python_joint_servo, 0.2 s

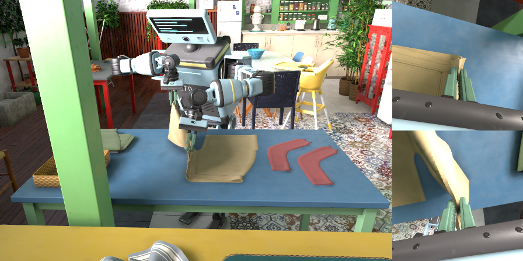R joints 123 8 -81 111 100 -97 75, 350 32 212, -1 0 -100, 49 -87 -1, 11. L joints 122 49 -99 92 -104 71 -107, 627 308 136, 37 4 -93, 43 -89 13, 6. Torso joints 404. Base. Camera 1536 906 663, -78 -49 -38, -52 85 -2
right.servo_j([2.151, 0.147, -1.413, 1.939, 1.742, -1.687, 1.302])
right.gripper.move(0.011)
left.servo_j([2.133, 0.855, -1.727, 1.604, -1.813, 1.241, -1.863])
left.gripper.move(0.006)
torso.move(0.404)
base.move(0.000, 0.000, 0.000)

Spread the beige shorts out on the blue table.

right.servo_j([2.166, 0.106, -1.401, 1.914, 1.756, -1.693, 1.330])
right.gripper.move(0.006)
left.servo_j([2.131, 0.905, -1.720, 1.639, -1.810, 1.223, -1.883])
left.gripper.move(0.000)
